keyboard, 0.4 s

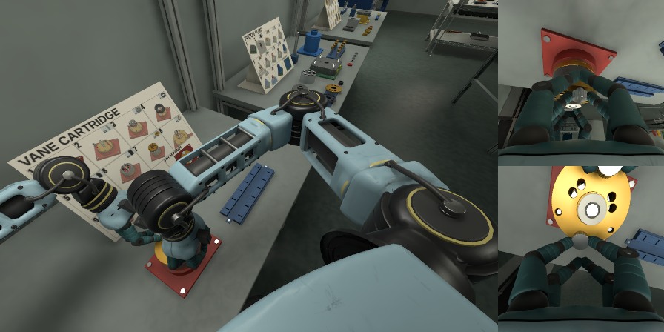R -122 460 141, 0 100 0, 20 0 98, 17, tips 17 -17 130, 19 16 131, -19 5 131, -19 -4 131. L -231 470 192, 46 88 -9, 21 0 98, 0, tips 19 4 129, 19 -6 130, -19 -19 130, -19 15 130. Base. Camera 574, 0 76 65, 100 0 0

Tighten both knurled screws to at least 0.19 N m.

R> x15 thumb 1 -1 0 index -1 1 1
